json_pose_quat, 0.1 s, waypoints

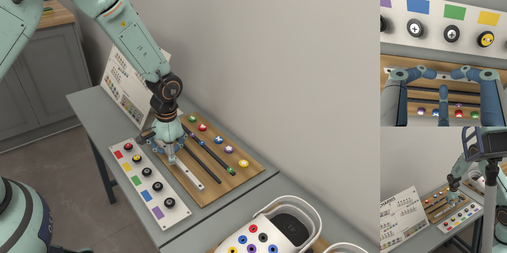R 434 52 45, -1 1 -100, 23 97 0, 30, tips 0 -23 133, 20 11 133, -20 12 133. Base. Camera 240 -521 640, 33 71 -63, 90 -43 -2
{"arm": {"position": [0.434, 0.052, 0.045], "rotation": [0.005, -0.116, -0.993, -0.002], "gripper": 0.030, "thumb": [0.000, -0.023, 0.133], "index": [0.020, 0.011, 0.133], "middle": [-0.020, 0.012, 0.133]}, "base": [0.000, 0.000, 0.000]}

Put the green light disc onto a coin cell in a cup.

{"arm": {"position": [0.506, -0.005, 0.045], "rotation": [0.003, -0.276, -0.961, -0.001], "gripper": 0.029, "index": [0.020, 0.012, 0.132], "middle": [-0.020, 0.012, 0.132]}}
